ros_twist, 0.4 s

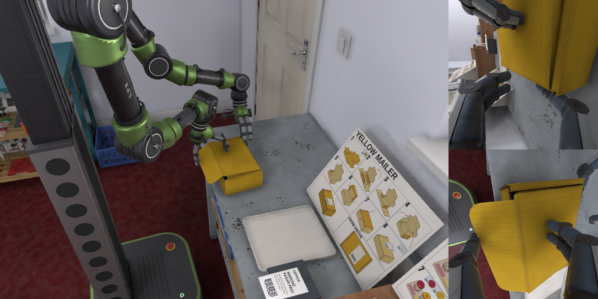R 383 52 82, 41 0 -91, 91 0 41, 109, tips 0 -80 143, 12 46 147, -12 46 147. L 522 78 92, -11 -86 -50, 7 50 -86, 41, tips 0 30 145, 12 -28 147, -12 -28 146. Base. Camera 121 -993 977, 21 74 -63, 95 -30 -3

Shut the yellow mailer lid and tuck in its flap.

right_twist: {linear: {x: 0.007, y: 0.001, z: 0.026}, angular: {x: 0.00, y: -0.11, z: 0.00}}
right_gripper: {position: 0.086}
right_thumb: {thumb_x: 0.000, thumb_y: 0.014, thumb_z: 0.005}
right_index: {index_x: 0.000, index_y: 0.006, index_z: 0.000}
right_middle: {middle_x: 0.000, middle_y: 0.006, middle_z: 0.000}
left_twist: {linear: {x: 0.000, y: 0.000, z: 0.000}, angular: {x: 0.00, y: 0.00, z: 0.00}}
left_gripper: {position: 0.038}
left_thumb: {thumb_x: 0.000, thumb_y: -0.002, thumb_z: 0.001}
left_index: {index_x: 0.000, index_y: 0.000, index_z: 0.000}
left_middle: {middle_x: 0.000, middle_y: 0.000, middle_z: 0.000}
cmd_vel: {linear: {x: 0.000, y: 0.000}, angular: {z: 0.000}}
